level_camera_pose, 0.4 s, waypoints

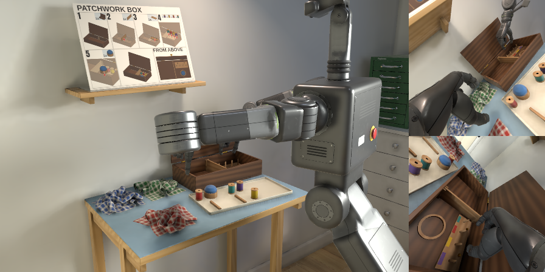R 100 511 1623, -12 98 16, -89 -4 -46, 34, tips 15 13 124, 15 80 125, 6 44 74, -10 41 66, -22 39 59. L -74 432 1243, -6 94 33, 18 34 -92, 73, tips 15 -2 125, 24 -90 126, 6 -91 125, -10 -40 66, -21 -39 60. Base. Camera 604, 0 26 97, 100 2 0
R525628656488598516411496454034t500500500i500500500m500500500r500500500l500500500 L481608561494594533518534408073t500500500i500500500m500500500r500500500l500500500 B500500500

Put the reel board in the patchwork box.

R525623653483595526402483497034t500499500l500500499
